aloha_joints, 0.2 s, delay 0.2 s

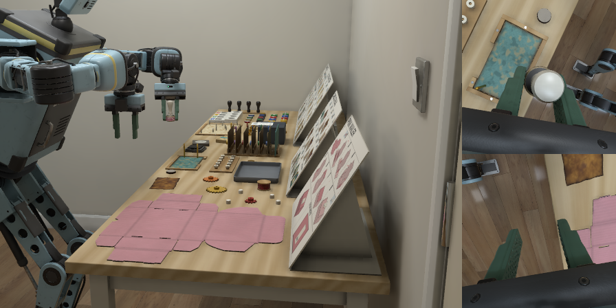R joints 115 52 -85 131 92 -94 -11, 379 -201 173, 0 -1 -100, 100 0 0, 44. L joints 106 55 -81 124 90 -66 -9, 435 136 167, 10 -46 -88, -97 -23 1, 32. Torso joints 412. Base. Camera 914 -1834 533, -13 96 -24, 99 13 0
[1.849, 0.956, -1.408, 2.170, 1.575, -1.160, -0.152, 0.29, 1.999, 0.901, -1.481, 2.287, 1.600, -1.641, -0.187, 0.40, 0.412, 0.000, 0.000, 0.000]

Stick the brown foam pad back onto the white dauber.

[1.866, 0.620, -1.460, 1.950, 1.556, -1.159, -0.215, 0.23, 2.000, 0.903, -1.480, 2.287, 1.601, -1.640, -0.187, 0.40, 0.412, 0.000, 0.000, 0.000]
